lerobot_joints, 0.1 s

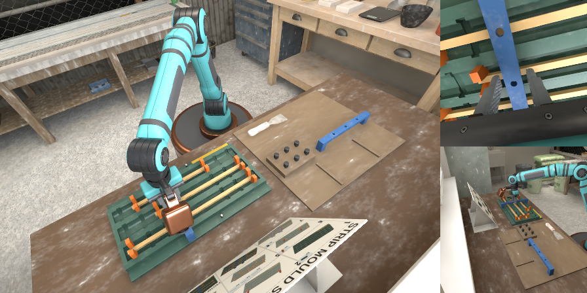R joints 62 19 86 0 75 -41, 434 -691 57, 0 0 -100, 36 93 0, 40. Base. Camera 822 -851 695, -45 50 -74, 80 59 -9
{"j1.pos": 61.6, "j2.pos": 19.5, "j3.pos": 85.8, "j4.pos": 0.0, "j5.pos": 74.5, "j6.pos": -40.8, "grip.pos": 36, "forward.pos": 0.0, "left.pos": 0.0, "turn_left.pos": 0.0}

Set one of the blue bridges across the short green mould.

{"j1.pos": 61.6, "j2.pos": 19.5, "j3.pos": 85.6, "j4.pos": 0.0, "j5.pos": 74.7, "j6.pos": -40.7, "grip.pos": 36, "forward.pos": 0.1, "left.pos": 0.0, "turn_left.pos": 0.0}
